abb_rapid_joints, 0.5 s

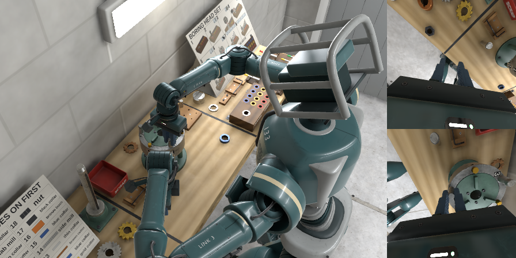R joints 85 6 -82 83 -96 97 167, 445 48 180, -1 0 -100, 100 0 -1, 14. L joints 119 73 -115 136 -83 86 92, 313 270 199, 0 0 -100, 52 -85 0, 30. Torso joints 386. Base. Camera -70 725 1219, 35 -55 -76, -85 -53 0
T_ROB_R: MoveAbsJ [84.8,5.5,-82.1,83.3,-95.7,96.6,167.1], vmax, fine, tool0;
T_ROB_R: g_MoveTo 14.3;
T_ROB_L: MoveAbsJ [118.7,73.2,-114.9,135.7,-82.7,86.1,92.1], vmax, fine, tool0;
T_ROB_L: g_MoveTo 29.7;
Set_torso [385.8];
Set_base [0.0,0.0,0.0];

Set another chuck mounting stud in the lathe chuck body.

T_ROB_R: MoveAbsJ [85.1,5.5,-81.9,83.0,-95.5,96.9,166.7], vmax, fine, tool0;
T_ROB_R: g_MoveTo 29.3;
T_ROB_L: MoveAbsJ [118.6,73.2,-115.0,135.7,-82.8,86.0,92.1], vmax, fine, tool0;
Set_base [-0.2,-0.1,0.0];
